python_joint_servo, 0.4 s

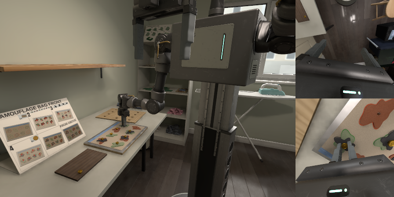R joints -2 5 77 90 30 -96 -97, 93 -626 37, 0 0 -100, 17 98 0, 19. L joints 125 8 -112 84 -78 36 162, 550 98 540, 0 0 -100, 0 100 0, 110. Torso joints 878. Base. Camera 803 311 524, -70 -67 -23, -70 72 2
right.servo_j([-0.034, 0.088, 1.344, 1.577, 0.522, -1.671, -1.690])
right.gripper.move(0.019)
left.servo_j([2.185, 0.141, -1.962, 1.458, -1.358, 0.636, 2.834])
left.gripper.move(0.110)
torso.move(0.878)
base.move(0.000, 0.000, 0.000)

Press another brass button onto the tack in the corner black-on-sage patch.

right.servo_j([-0.032, 0.091, 1.351, 1.586, 0.520, -1.680, -1.696])
right.gripper.move(0.030)
left.servo_j([2.184, 0.141, -1.962, 1.458, -1.357, 0.635, 2.836])
